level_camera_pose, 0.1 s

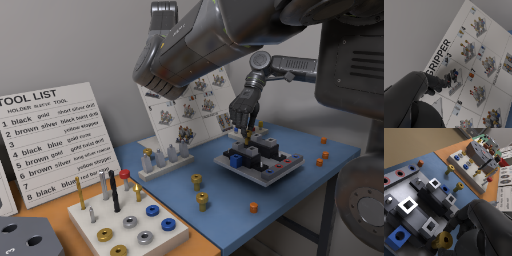R 159 333 816, -1 100 -1, -65 -1 -76, 12, tips 12 28 124, 17 64 125, 6 45 70, -10 42 62, -22 40 56. L -63 174 924, 0 100 0, 4 0 -100, 96, tips 15 12 123, 21 -106 124, 4 -106 125, -13 -107 122, -28 -104 102. Base. Camera 425, -2 36 93, 100 4 0
R540583454499600499435499424012t500500500i500500500m500500500r500500500l500500500 L484543481500600500504500400096t500500500i500500500m500500500r500500500l500500500 B500500500

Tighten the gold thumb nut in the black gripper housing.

R540583454499600499435499424011t504499500i498502500
